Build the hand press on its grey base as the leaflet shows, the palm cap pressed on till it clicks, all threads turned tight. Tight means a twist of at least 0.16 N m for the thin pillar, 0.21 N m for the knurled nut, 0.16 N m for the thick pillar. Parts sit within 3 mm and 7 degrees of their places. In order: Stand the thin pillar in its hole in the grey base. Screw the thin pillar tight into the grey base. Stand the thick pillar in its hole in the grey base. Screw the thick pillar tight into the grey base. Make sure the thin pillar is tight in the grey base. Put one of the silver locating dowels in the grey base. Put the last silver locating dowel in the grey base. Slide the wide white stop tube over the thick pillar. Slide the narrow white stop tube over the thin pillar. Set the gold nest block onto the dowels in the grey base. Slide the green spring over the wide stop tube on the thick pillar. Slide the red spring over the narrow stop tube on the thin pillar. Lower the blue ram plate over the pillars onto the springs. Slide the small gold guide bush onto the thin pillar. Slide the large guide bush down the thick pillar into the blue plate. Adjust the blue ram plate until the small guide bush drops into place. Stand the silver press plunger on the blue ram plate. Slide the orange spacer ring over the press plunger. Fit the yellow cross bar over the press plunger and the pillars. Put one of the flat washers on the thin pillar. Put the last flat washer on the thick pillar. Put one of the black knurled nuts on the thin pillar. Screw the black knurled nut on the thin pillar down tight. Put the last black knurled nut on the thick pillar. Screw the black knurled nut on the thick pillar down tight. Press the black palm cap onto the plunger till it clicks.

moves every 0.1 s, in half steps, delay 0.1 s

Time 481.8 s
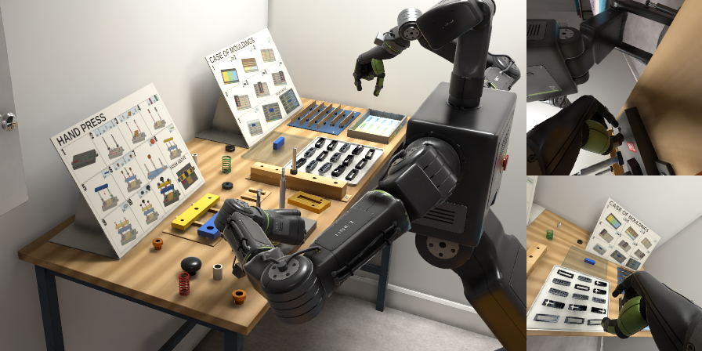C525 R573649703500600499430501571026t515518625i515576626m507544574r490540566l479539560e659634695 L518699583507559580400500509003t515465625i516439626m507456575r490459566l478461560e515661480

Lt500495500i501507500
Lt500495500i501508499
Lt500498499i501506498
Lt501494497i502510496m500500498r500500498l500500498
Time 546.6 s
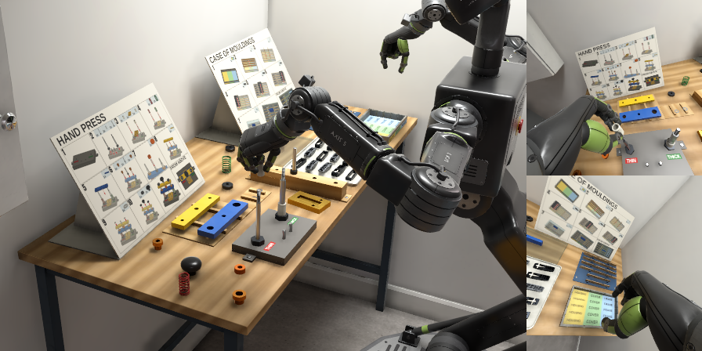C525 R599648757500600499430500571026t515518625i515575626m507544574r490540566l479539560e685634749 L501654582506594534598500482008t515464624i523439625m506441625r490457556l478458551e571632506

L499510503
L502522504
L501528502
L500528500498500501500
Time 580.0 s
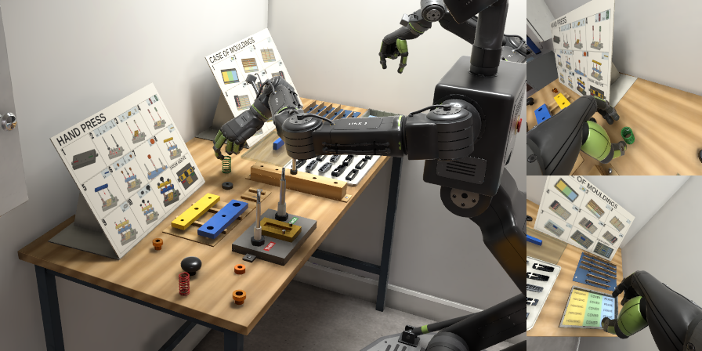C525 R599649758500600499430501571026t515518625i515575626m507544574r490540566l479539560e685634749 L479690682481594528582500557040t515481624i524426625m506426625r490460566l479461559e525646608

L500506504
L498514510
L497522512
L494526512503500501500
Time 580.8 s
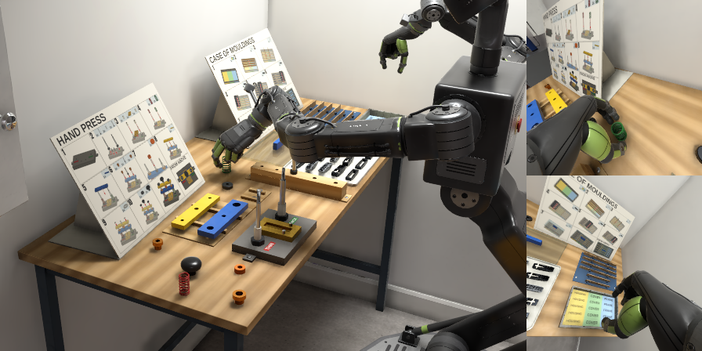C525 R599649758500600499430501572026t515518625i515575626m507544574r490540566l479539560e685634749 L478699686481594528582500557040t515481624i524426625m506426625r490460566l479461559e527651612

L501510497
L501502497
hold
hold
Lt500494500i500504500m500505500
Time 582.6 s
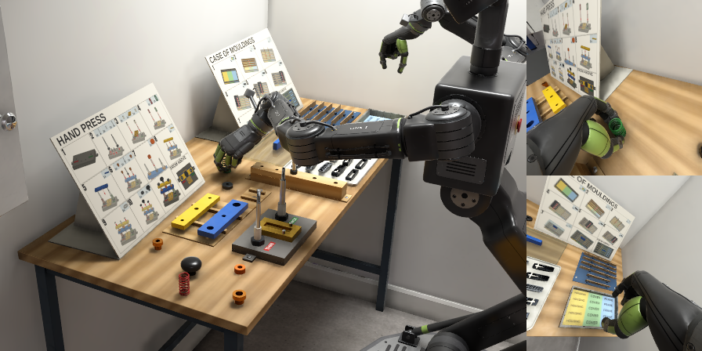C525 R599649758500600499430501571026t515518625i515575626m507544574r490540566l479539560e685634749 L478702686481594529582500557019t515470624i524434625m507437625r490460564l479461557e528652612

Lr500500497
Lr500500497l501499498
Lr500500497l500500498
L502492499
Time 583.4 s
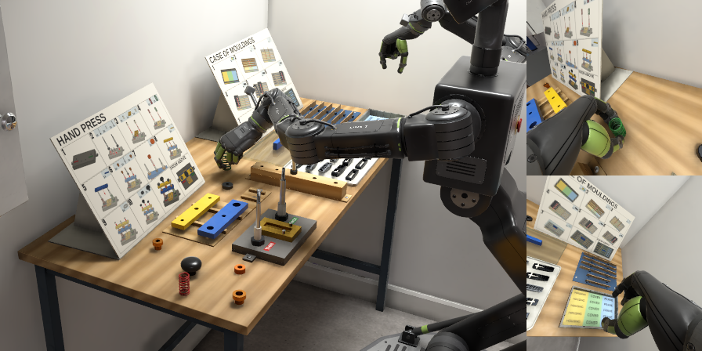C525 R599649758500600499430501571026t515518625i515575626m507544574r490540566l479539560e685634749 L478697686481594529582500557019t515470624i523434625m507437625r490459557l479460552e527650611

L525446446500520500500e467474418
L537442420500532500500e465482386
L543444406500538500500r500498499l500499499e473484366
L545444401500540500500e485480363
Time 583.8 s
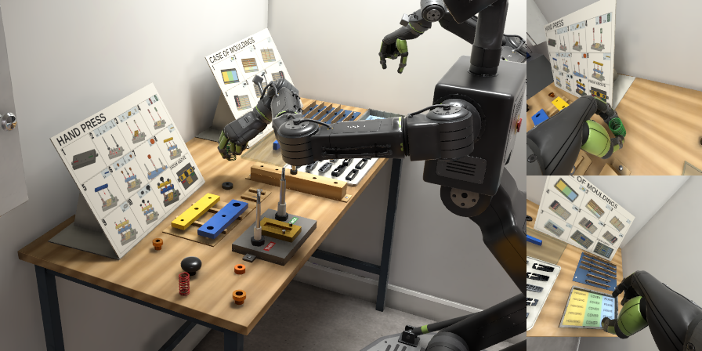C525 R599649758500600499430501571026t515518625i515575626m507544574r490540566l479539560e685634749 L484686674485594531591500542019t515470624i523435625m507437625r490459557l478459551e520645589

L547446400499540498500e498476366
L548446401499540498500
L548444401499540498500
L548444401499540498500
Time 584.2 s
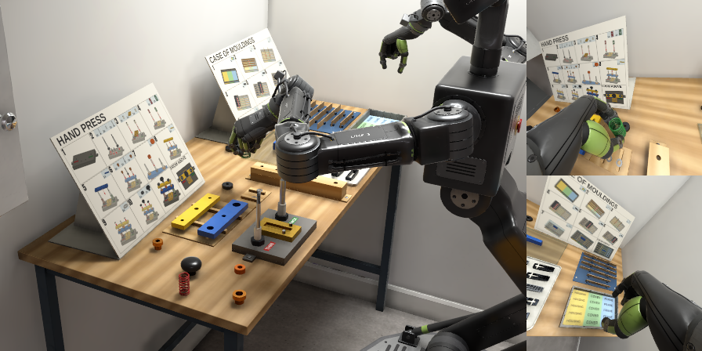C525 R599649758500600499430501571026t515518625i515575626m507544574r490540566l479539560e685634749 L495674653495594534599500514019t515470624i523435625m507437625r490457556l478458551e522640560

L546446402499540498500
L545446401499542498500
L548446401499542498500
L548444401502540499500
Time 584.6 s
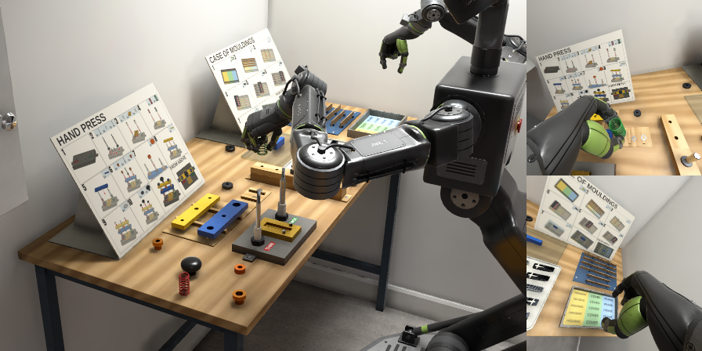C525 R599649758500600499430501571026t515518625i515575626m507544574r490540566l479539560e685634749 L505663632505594533599500485019t515470624i523435625m507437625r490457556l478458551e534635534

L546444402502540499500
L538466417502536499500
L525508446500524500500
L511534472499512498500
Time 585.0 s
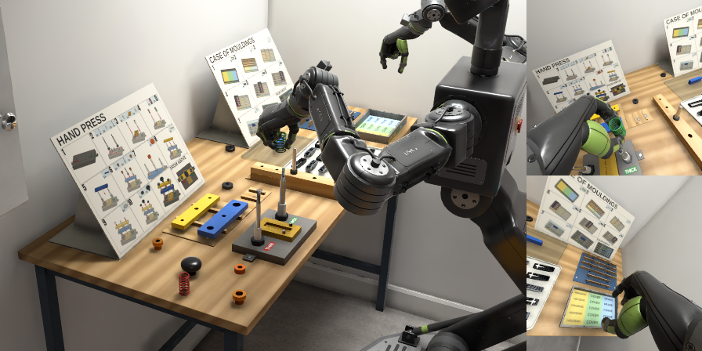C525 R599648757500600499430500571026t515518625i515575626m507544574r490540566l479539560e685634749 L514655614513594531592501460019t515470624i523435625m507437625r490457556l478458551e552632517

L504530489
L499518498
L498508501
hold
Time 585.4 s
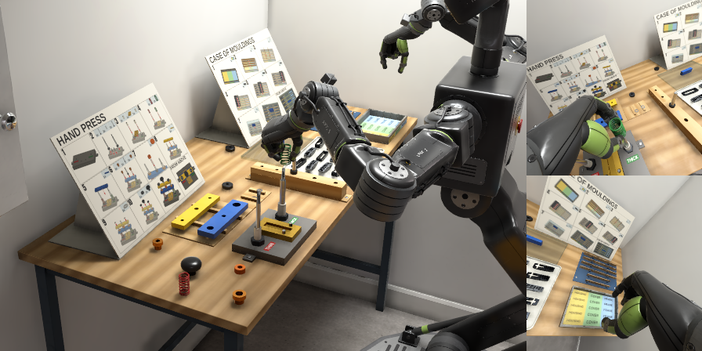C525 R599648757500600499430501571026t515518625i515575626m507544574r490540566l479539560e685634749 L515661612515594530590500457019t515470624i523435625m507437625r490457556l478458551e554632515

hold
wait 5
Lt501492498m499505498
L498500501
hold
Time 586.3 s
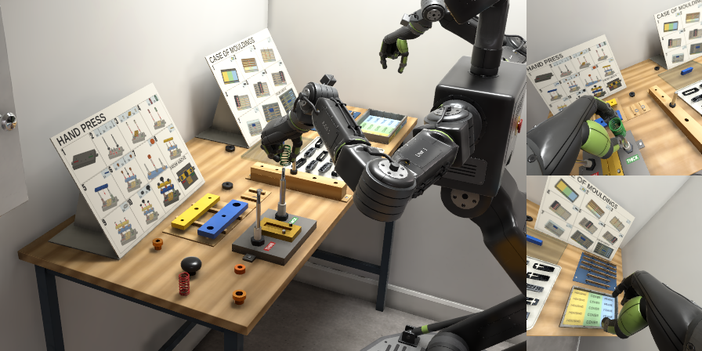C525 R599648757500600499430500571026t515518625i515575626m507544574r490540566l479539560e685634749 L515661612515594531590500457019t516470624i523434625m506438625r490457556l478458551e554632515

hold
L500500500
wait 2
L496500497500500504500
L495502494499500507500
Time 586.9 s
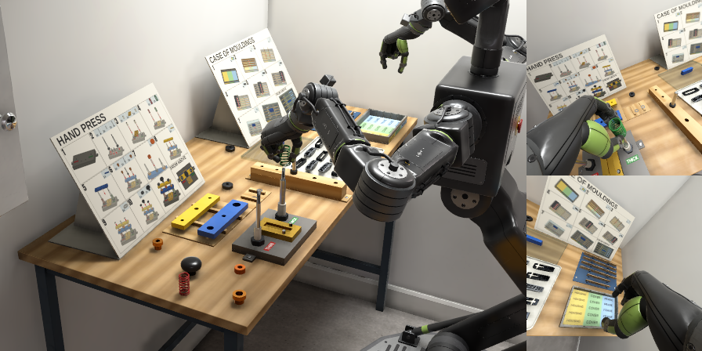C525 R599648757500600499430501571026t515518625i515575626m507544574r490540566l479539560e685634749 L515661612514594531590501457018t516470624i523434625m506438625r490457556l478458551e554632515

L496506495
L499508498
L500510500
L500512500
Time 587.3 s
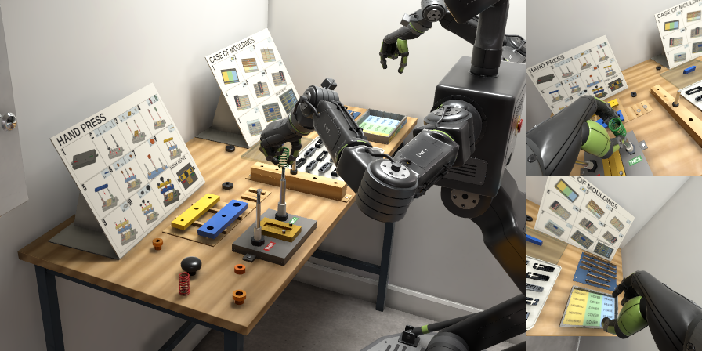C525 R599648757500600499430501571026t515518625i515575626m507544574r490540566l479539560e685634749 L514663611512595530590502457018t516470624i523434625m506438625r490457556l478458551e555632514

L498512501
L500510500t500492498i500506498m500503499
L499510498
L499510498
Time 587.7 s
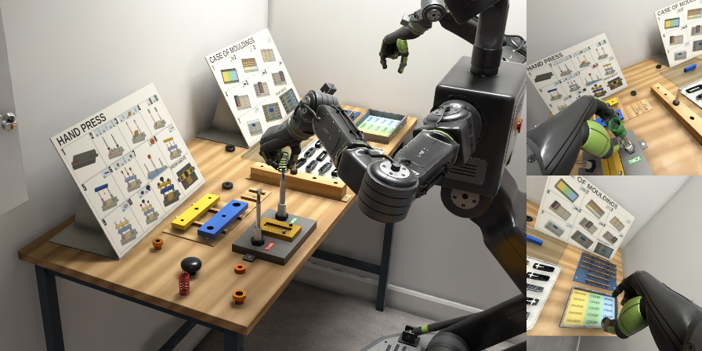C525 R599648757500600499430501571026t515518625i515575626m507544574r490540566l479539560e685634749 L514665611512595530590502457018t515470624i524435625m506438625r490457556l478458551e556632514

L500510500
L500510500
L500512500
L498512501
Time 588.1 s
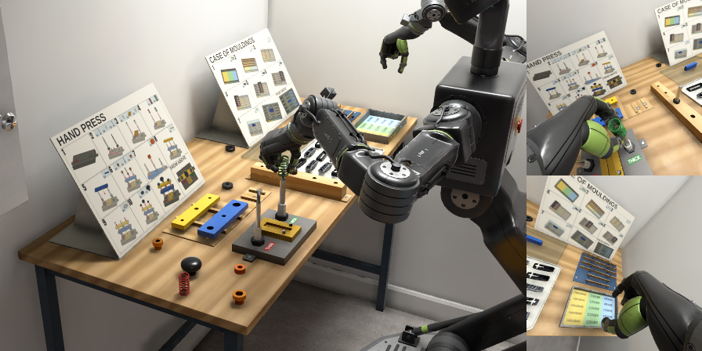C525 R599648757500600499430501571026t515518625i515575626m507544574r490540566l479539560e685634749 L514668611512595530590502457018t515470624i524435625m506438625r490457556l478458551e556632514

L500510500
L499510498
L499510498
L497510499501500502500
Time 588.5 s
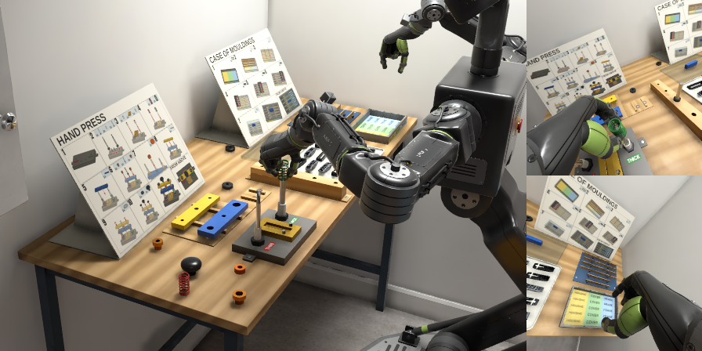C525 R599648757500600499430501571026t515518625i515575626m507544574r490540566l479539560e685634749 L514670611512595530590502457018t515470624i524435625m506438625r490457556l478458551e556633513

L498510501
L500510500
hold
hold
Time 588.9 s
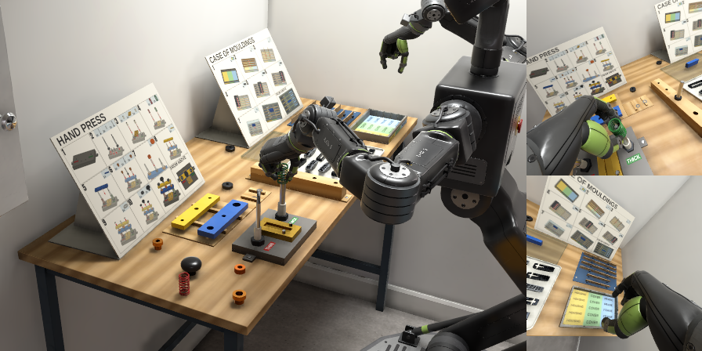C525 R599648757500600499430501571026t515518625i515575626m507544574r490540566l479539560e685634749 L514672611511595530590503457018t515470624i524435625m506438625r490457556l478458551e557633513

hold
L498512501
L497528499
L499542498t502492498i498506498
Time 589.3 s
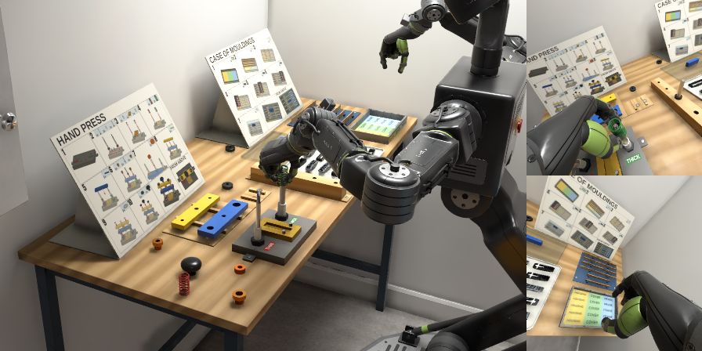C525 R599648757500600499430500571026t515518625i515575626m507544574r490540566l479539560e685634749 L514675611511595531590503457018t515470624i524435625m506438625r490457556l478458551e557633513

L499546498
L499542498497500499500
L497532499
L498518501
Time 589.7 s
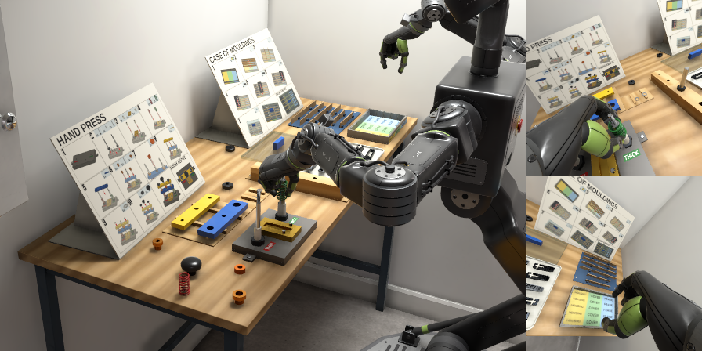C525 R599648757500600499430500571026t515518625i515575626m507544574r490540566l479539560e685634749 L514684611512595530590502457018t515470624i523435625m506438625r490457556l478458551e556634513

hold
hold
hold
hold
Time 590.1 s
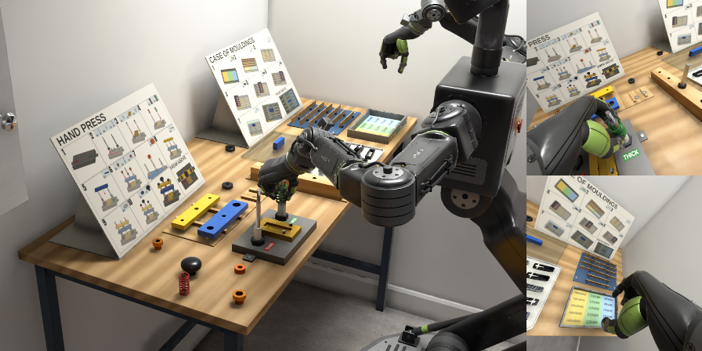C525 R599648757500600499430500571026t515518625i515575626m507544574r490540566l479539560e685634749 L514685611512595530590502457018t516470624i523435625m506438625r490457556l478458551e556634514

L502500499501500502500
hold
L501502497
L496502497
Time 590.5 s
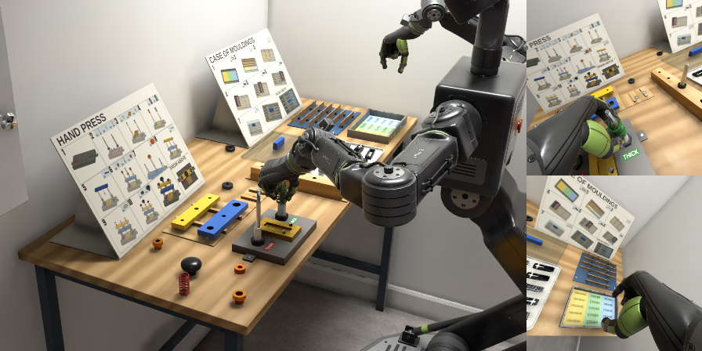C525 R599648757500600499430501571026t515518625i515575626m507544574r490540566l479539560e685634749 L514685611511595530590503457018t516470624i523435625m506438625r490457556l478458551e556634513

L496502500
L499500503
L502500504
hold
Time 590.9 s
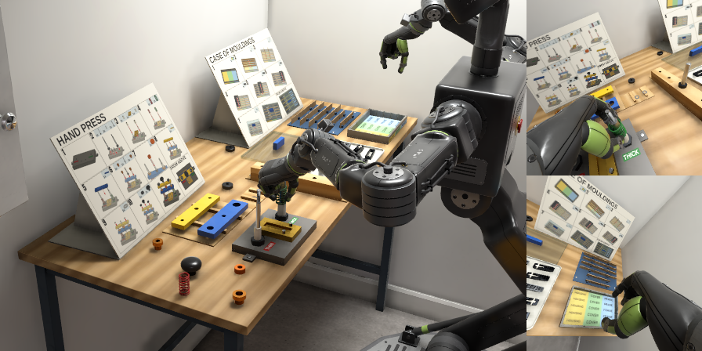C525 R599648757500600499430501571026t515518625i515575626m507544574r490540566l479539560e685634749 L514686611511595530590503457018t516470624i523435625m506439625r490457556l478458551e556634514

L504500498
L503500496
L500502496
L496502497
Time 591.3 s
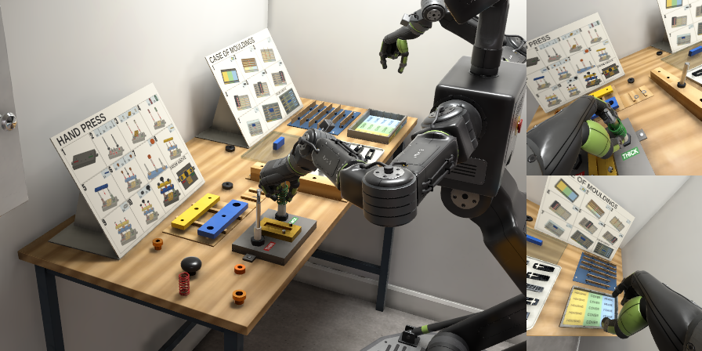C525 R599648757500600499430500571026t515518625i515575626m507544574r490540566l479539560e685634749 L514686611511595530590503457018t516470624i523435625m506439625r490457556l478458551e557634513

L496500500
L496500502
L497498504
L499498503t500491498i499505499m501501500
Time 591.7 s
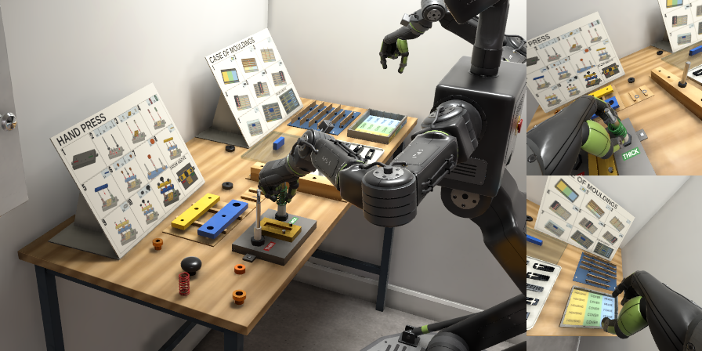C525 R599648757500600499430500571026t515518625i515575626m507544574r490540566l479539560e685634749 L514686611511595530590503457018t516470624i523435625m506439625r490457556l478458551e556634514

L501498502
L502500499
L501502497
hold
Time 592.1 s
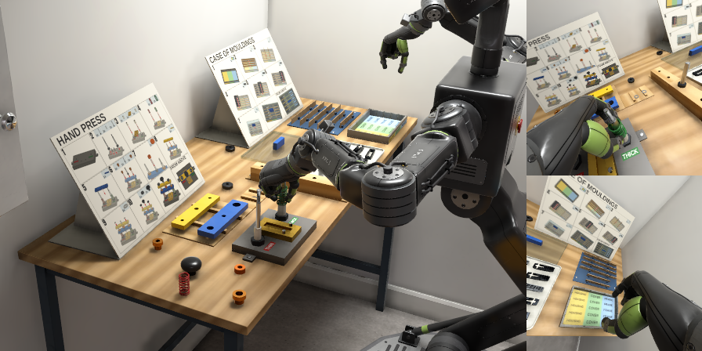C525 R599648757500600499430501571026t515518625i515575626m507544574r490540566l479539560e685634749 L514686611511595530590503457018t515470624i523435625m507438625r490457556l478458551e556634513

L496502497
hold
L496500502
hold
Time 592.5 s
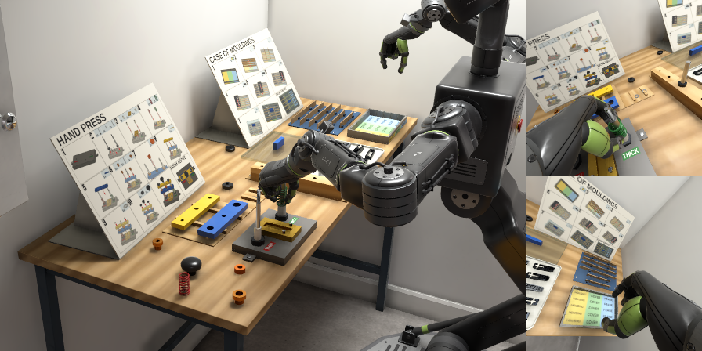C525 R599648757500600499430500571026t515518625i515575626m507544574r490540566l479539560e685634749 L514687611511595530590503457018t515470624i523435625m507438625r490457556l478458551e556634513

L499498503
L501502502
L501506502
L500510500
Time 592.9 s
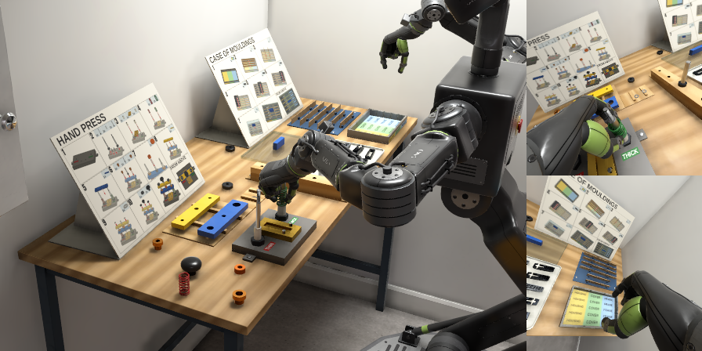C525 R599648757500600499430500571026t515518625i515575626m507544574r490540566l479539560e685634749 L514687611511595530590503457018t515470624i523435625m507438625r490457556l478458551e556635514

L499512498
L499512498
L497510499
L498510501
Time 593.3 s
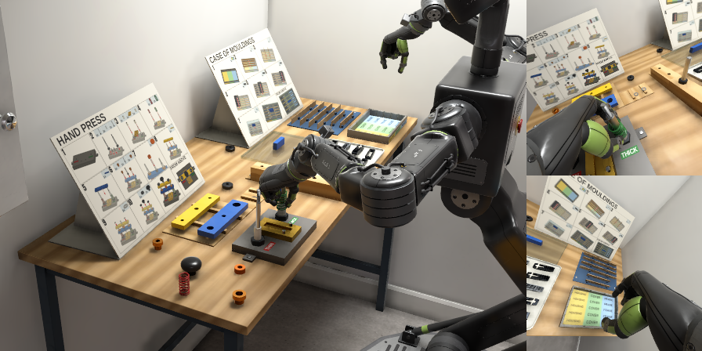C525 R599648757500600499430500571026t515518625i515575626m507544574r490540566l479539560e685634749 L514690611511595530590503457018t515470624i523435625m507438625r490457556l478458551e556635514

L497512499t502492498m499503499
L497512499
L497512499
L498512501
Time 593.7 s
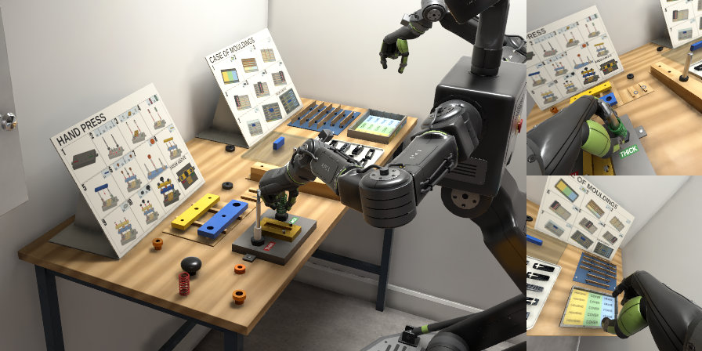C525 R599648757500600499430500571026t515518625i515575626m507544574r490540566l479539560e685634749 L514692611511595530590503457018t516470624i523435625m506439625r490457556l478458551e556636514

L498510501
L499508498
L499506498
L498498501
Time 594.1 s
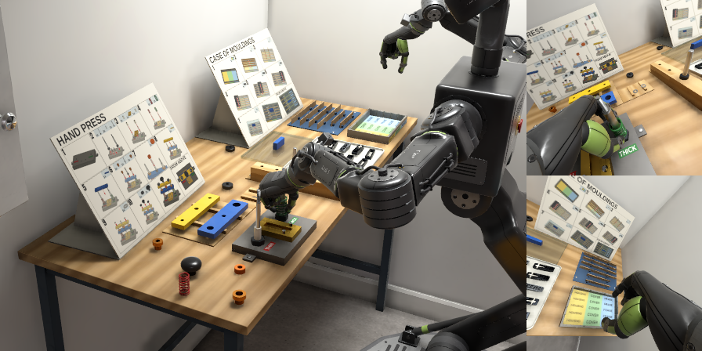C525 R599648757500600499430500571026t515518625i515575626m507544574r490540566l479539560e685634749 L514693611511595530590503457018t516470624i523435625m506439625r490457556l478458551e556636514

L498498501
Lt499491498m501501499
hold
hold
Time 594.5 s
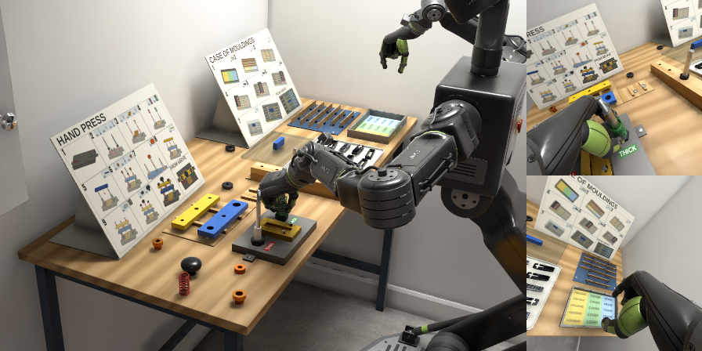C525 R599648757500600499430500571026t515518625i515575626m507544574r490540566l479539560e685634749 L514693611511595530590503457018t515470624i523435625m506439625r490457556l478458551e555636514

hold
L497500499t500496499i500503499m500501500
Lt501500500i500501500m499500500
Lt500502500i500498500m500498500
Lt500504500i500495500m500495500
Lt500508500i500491500m500490500r500501502l500501501
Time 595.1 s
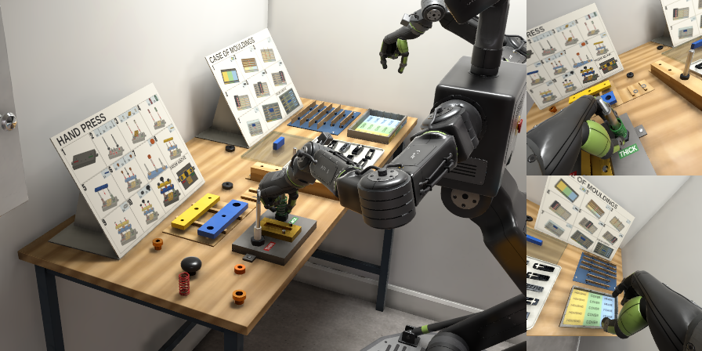C525 R599648757500600499430500571026t515518625i515575626m507544574r490540566l479539560e685634749 L514693611511595530590503457023t516473624i523433625m506437625r490457556l478458551e555636514

Lt500507500i500494500m500491500r500503503l501503503
Lt500504500r500502506l500501504
Lr500501504l500501503
L502492499r500500503l500500506
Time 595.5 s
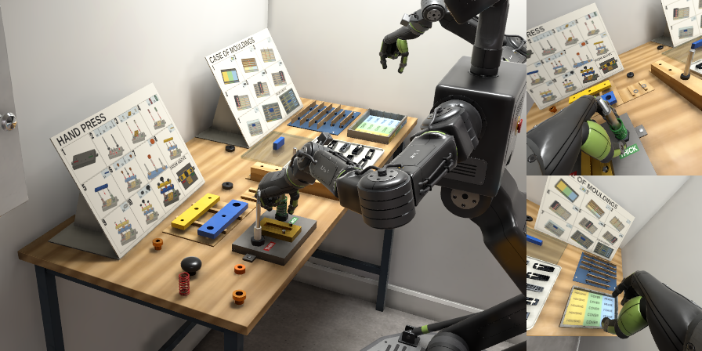C525 R599648757500600499430501571026t515518625i515575626m507544574r490540566l479539560e685634749 L514693611511595530590503457037t515479624i523427625m506428625r490460561l478460554e555636514

L502482499r500500502
L500464500r500500502
L500442500r500500502
L500416500r500500502
